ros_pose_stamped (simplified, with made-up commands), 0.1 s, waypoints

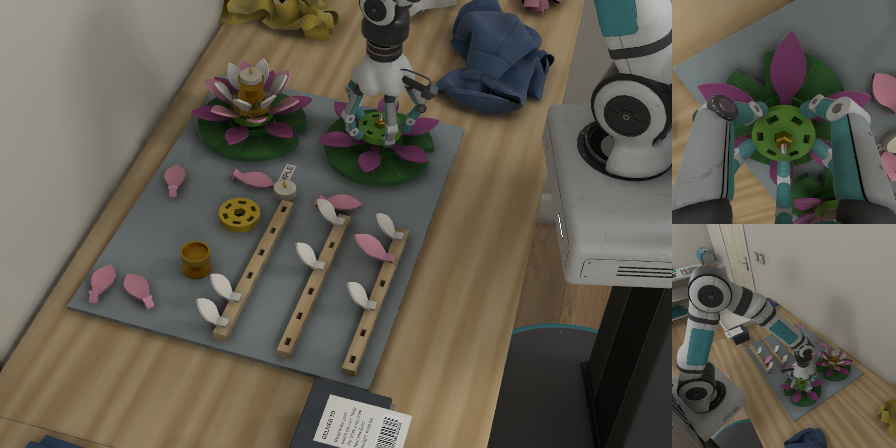R 426 -197 69, -1 2 -100, 100 -5 -2, 71, tips 0 -44 146, 41 -14 146, 25 35 146, -26 35 147, -41 -14 146. Base. Camera 488 1230 1246, 0 -71 -71, -100 -3 3
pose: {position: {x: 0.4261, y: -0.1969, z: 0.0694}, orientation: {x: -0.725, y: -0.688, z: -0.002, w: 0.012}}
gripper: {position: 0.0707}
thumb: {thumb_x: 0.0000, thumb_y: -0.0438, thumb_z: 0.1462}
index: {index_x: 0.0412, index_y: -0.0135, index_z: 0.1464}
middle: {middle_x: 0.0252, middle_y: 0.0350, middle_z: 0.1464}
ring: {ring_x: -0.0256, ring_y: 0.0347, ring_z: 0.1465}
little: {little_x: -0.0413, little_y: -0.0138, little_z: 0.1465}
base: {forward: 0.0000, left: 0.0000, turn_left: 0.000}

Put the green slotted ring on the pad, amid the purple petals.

pose: {position: {x: 0.4262, y: -0.1967, z: 0.0590}, orientation: {x: -0.725, y: -0.688, z: -0.002, w: 0.012}}
gripper: {position: 0.0549}
thumb: {thumb_x: 0.0000, thumb_y: -0.0368, thumb_z: 0.1442}
index: {index_x: 0.0302, index_y: -0.0096, index_z: 0.1434}
middle: {middle_x: 0.0182, middle_y: 0.0250, middle_z: 0.1434}
ring: {ring_x: -0.0194, ring_y: 0.0257, ring_z: 0.1435}
little: {little_x: -0.0303, little_y: -0.0098, little_z: 0.1435}
base: {forward: -0.0005, left: -0.0006, turn_left: 0.000}
